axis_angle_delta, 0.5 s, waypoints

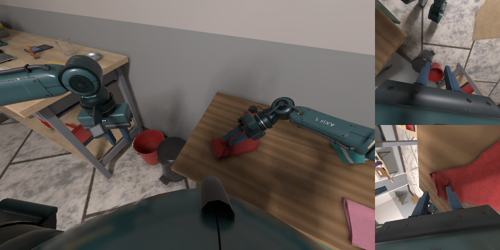R 456 -101 852, -22 70 -68, 20 -65 -73, 42. L 334 252 949, 0 0 -100, -27 96 0, 34. Base. Camera 108 11 1294, 67 10 -73, 15 -99 0

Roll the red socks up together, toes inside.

right position: -1.2 3.9 2.2; rotation: -0.96 -0.28 0.01 43.6
left position: 0.1 0.0 -0.1
base: 0.0 0.0 0.0
